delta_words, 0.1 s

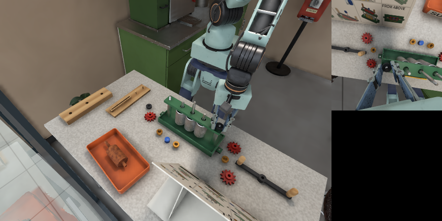R 214 519 398, 0 100 -1, -97 1 26, 28. Base. Camera 671, 2 75 67, 100 -2 0

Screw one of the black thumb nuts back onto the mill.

R tipaway 0 close 7
